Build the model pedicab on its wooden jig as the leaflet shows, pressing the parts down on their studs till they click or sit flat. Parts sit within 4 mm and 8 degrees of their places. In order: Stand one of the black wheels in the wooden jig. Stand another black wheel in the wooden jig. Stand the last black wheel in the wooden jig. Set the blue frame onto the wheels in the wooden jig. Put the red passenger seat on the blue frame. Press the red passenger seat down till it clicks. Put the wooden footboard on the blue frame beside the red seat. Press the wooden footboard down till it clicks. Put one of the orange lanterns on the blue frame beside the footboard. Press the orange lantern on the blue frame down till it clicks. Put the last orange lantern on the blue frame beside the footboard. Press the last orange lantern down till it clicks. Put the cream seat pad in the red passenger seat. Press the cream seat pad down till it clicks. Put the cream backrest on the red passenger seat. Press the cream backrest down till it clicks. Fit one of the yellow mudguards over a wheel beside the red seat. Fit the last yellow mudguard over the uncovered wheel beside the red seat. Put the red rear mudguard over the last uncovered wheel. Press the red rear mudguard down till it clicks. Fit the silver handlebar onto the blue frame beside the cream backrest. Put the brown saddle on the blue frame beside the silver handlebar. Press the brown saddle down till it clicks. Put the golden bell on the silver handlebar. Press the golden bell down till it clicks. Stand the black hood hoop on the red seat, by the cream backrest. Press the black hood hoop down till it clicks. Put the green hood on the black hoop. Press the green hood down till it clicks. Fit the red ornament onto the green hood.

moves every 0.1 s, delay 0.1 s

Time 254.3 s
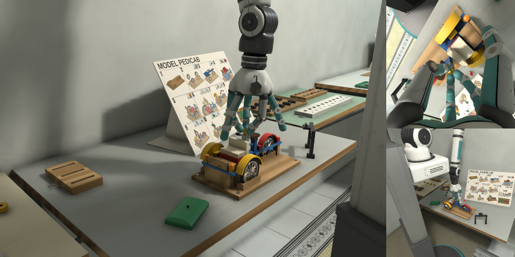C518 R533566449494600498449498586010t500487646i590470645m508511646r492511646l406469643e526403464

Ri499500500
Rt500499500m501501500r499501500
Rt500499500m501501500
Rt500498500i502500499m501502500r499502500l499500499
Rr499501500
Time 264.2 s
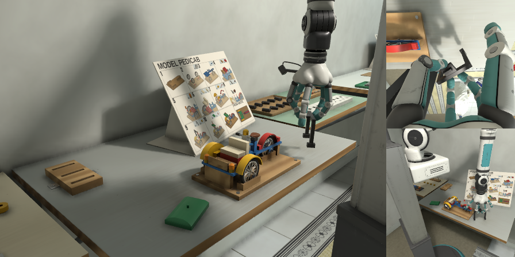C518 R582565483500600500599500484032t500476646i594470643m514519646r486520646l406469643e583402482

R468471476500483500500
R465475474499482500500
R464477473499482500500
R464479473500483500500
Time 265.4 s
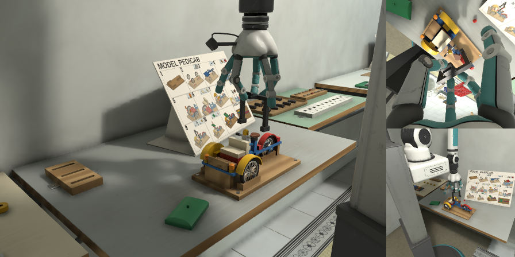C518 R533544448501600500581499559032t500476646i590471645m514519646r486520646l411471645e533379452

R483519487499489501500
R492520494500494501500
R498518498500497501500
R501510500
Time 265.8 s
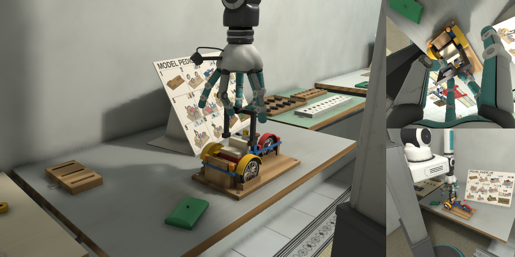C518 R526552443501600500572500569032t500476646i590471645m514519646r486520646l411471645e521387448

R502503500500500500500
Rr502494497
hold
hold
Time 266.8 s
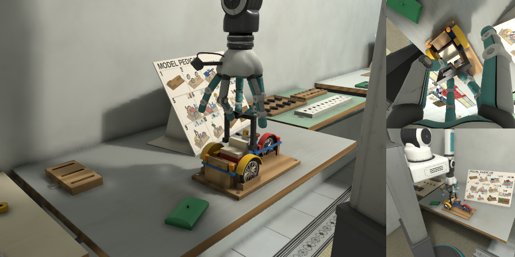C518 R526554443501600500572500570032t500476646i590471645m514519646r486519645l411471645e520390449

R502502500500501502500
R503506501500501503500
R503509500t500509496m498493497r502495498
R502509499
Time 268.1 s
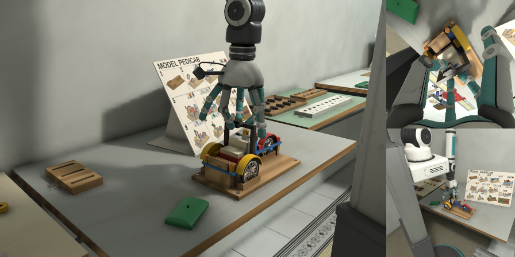C518 R526560444498600500573501568032t500476646i590471645m514519646r486519646l411471645e518396453

hold
R501500500
hold
hold
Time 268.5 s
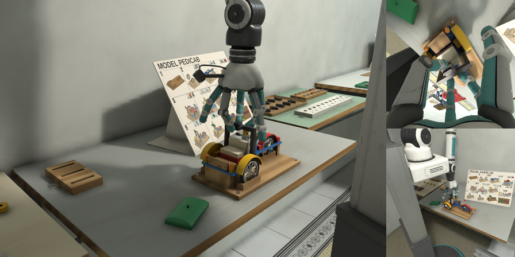C518 R526561444498600500573501568032t500476646i590471645m514519646r486519646l411471645e517398453

R501501499t500507497m498495498r501496499
R501502499t500502499m499498500r500499500
Rt500499500m500501500r500501500
hold
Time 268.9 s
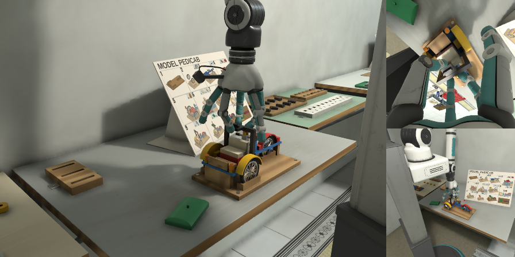C518 R526562444498600500573501568033t500475646i590471645m514519646r486520646l411471645e517399453

Rt500499500m501501500r499501500
R502499500m501501500
R502495500t500498500i502500499m502502500r498502500l498500499
R502490499
R501486499i505498497m502502500l495498497
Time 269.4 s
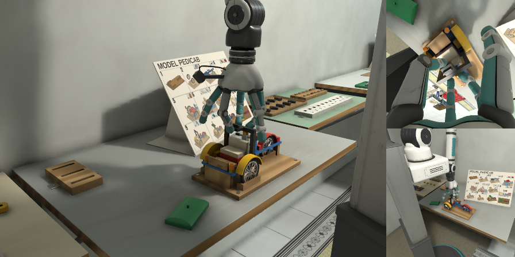C518 R526561444498600500573501568037t500473647i590471645m515521647r485521646l411471645e517398453

R501485500t500499500i513495492l487495493
R501490500t500499500i515495491l486495492
Ri514496490m501501500r499501501l485495490
Ri510497492l489497492
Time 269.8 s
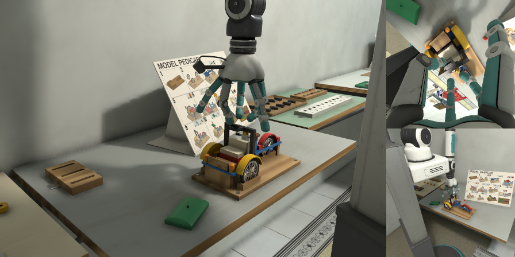C518 R527556444498600500573501568041t500471647i601467639m517523647r484523646l399467639e519392451

Ri507498494l493498494
Rt500502500i505498495m499499500r501499500l496499496
R504499501500500499500t500505500m497496500r503496500
R506499503500498498500t500508500m495493500r505493500
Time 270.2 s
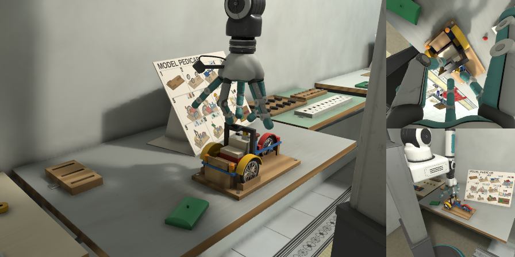C518 R526556444498600500573501568042t500471647i611464630m517523647r483523647l390464632e519392451

R504500503501482499500t500510500m493491500r506491500
R502500501501463500500t500511500m493491500r507490500
R501499499500452500500t500511500m493491500r507491500
R501499499500449500500t500508496i499500501m496494496r505494496l497499497
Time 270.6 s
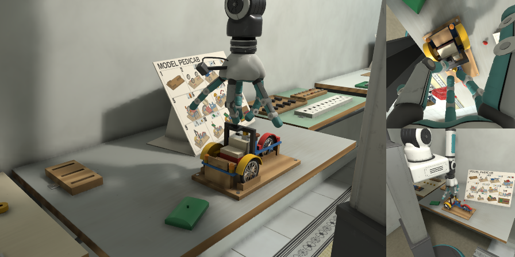C518 R528556445500600500552500586021t500482647i613463629m511515647r489515647l391465633e520392452

R501499500500448500500t500501499i500500501m499499499r501498499l496499496
R502499500500447500500t500501501m498498500r501498500
R501499500500447500500t500510495i498501502m494492495r506492495l497499497
R501499500500448500500t500524483i494502505m486482485r514481485l500499500
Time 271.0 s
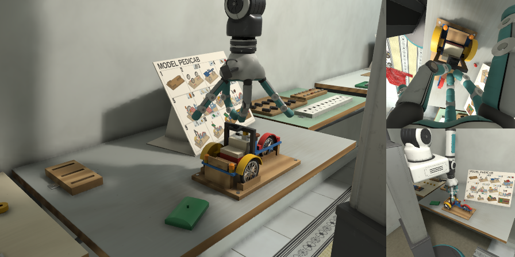C518 R528556445500600500476500597009t500488646i613463629m508511646r492510646l391465633e520392452

R501499500500463500500t500499501i501500500m500500501r501500501l496498496
R501500499500484500500t500496502i500500501m500502501r501502501l497499497
Ri497501502l499500499
Rt500497502i502500498m499501501r501502501l496499497
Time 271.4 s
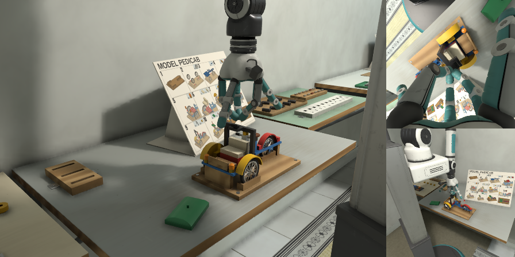C518 R528556445500600500430500572002t500493644i611464631m507507645r493507646l391464632e520392452

R502501500t500506497i501500499m495496497r505495496l497499497
R502504500t500514491i501500499m490490492r509489491l500501500
R501506500t500497502i501499499m499501501r500502501l502501502
R501505499t500495504i504499496r500503502l498499498
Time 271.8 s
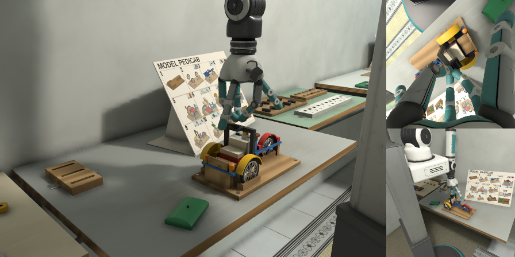C518 R528557445500600500430500572000t500495643i608465634m506506645r494505645l390464631e520393452

R502507499t500495503i504498496
R502510499
R502513499i504499497l497499497
R501517499m500503502r500504502
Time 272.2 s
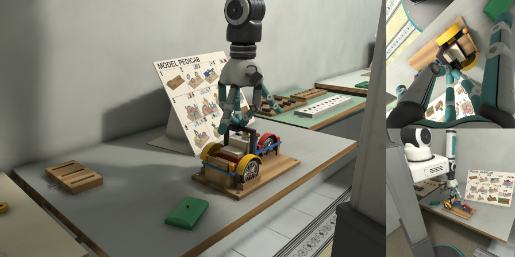C518 R528559445500600500430500572001t500492645i607465634m506506645r494506645l390464632e519396453

R502518499t500496502m500504502
Rt500495503i503499497m501505503r500505503
Rt500500501i501499498m499501500r502501500l499500499
Rt500505498i498500502m496497498r504497498l501501501
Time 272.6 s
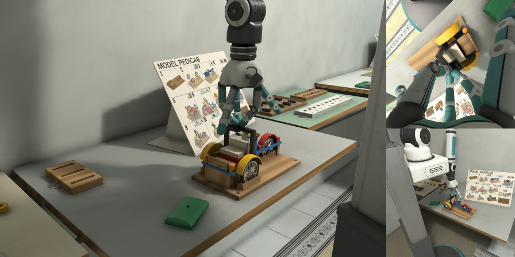C518 R528560445500600501430499572000t500492644i611464631m506506644r494506645l389464631e518396453

Rt500508495i494502505m494494496r506494496l503501502
R501508500t500500499i495502504m498500499r502500499l501500501
R501496500t500481504i499500500m509516504r491516504l497499497
R501487500t500469504i506498494m518529504r482529504l493498494
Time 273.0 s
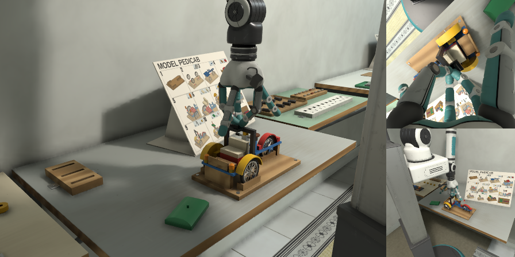C518 R528560445500600500430500572000t500494643i606466636m506504643r494504643l394466635e518397453

R501482499t500468502i510497491m517525502r484525502l494498494
R502478499t500476500m515521500r485521500l496499496
R502476499t500487500i507498494l497499497
R494479490500498500500i504499496m505507500r495507500
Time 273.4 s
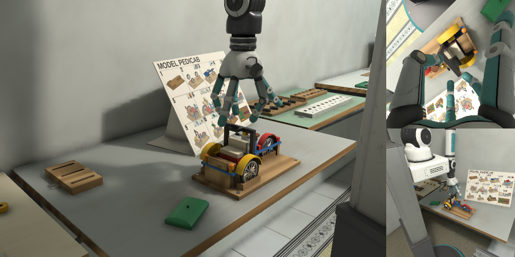C518 R527554445500600500430500572062t500460646i609465633m522531646r478531646l390464632e521389451

R483484477500495500500i503499497
R475497465500492500500l496499496
R471511460500491500500i503499497l497499497
R470520459500491500500
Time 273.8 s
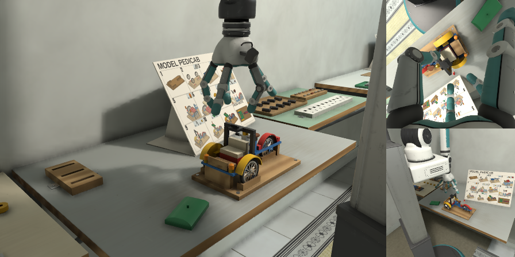C518 R521547436500600500426500567076t500454647i611464631m527537646r473537646l389464631e517383438

R471523460499491501500
R473525462499491501500
R473528463499491501500
R474532464500491501500
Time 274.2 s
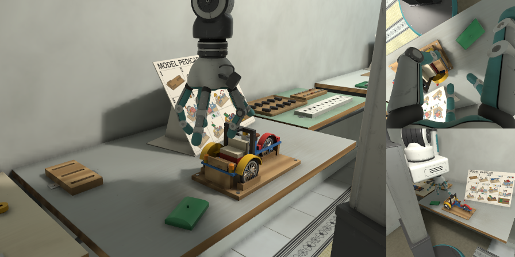C518 R508557419500600500417500556076t500454647i611464631m527537646r473537646l389464631e502393420

R476535467500491501500
R482536475499492500500
R489536484499493500500
R495531492499495501500
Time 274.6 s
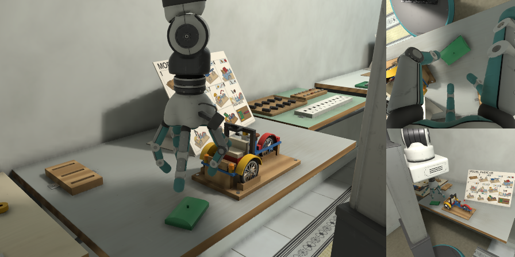C518 R497572405501600500411500545077t500454647i611464631m527537646r473537646l389464631e493408405

R498524497500497501500
R500514499
R501505500
hold
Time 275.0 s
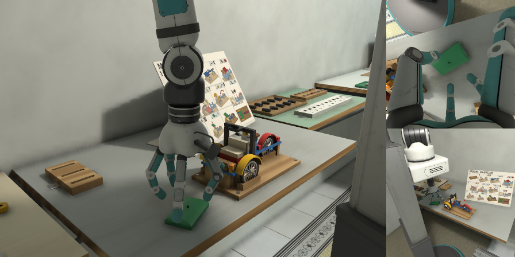C518 R495583402500600500408500540077t500454647i611464631m527537646r473537646l389464631e490419402

hold
R501510500
R502521501
R502521501
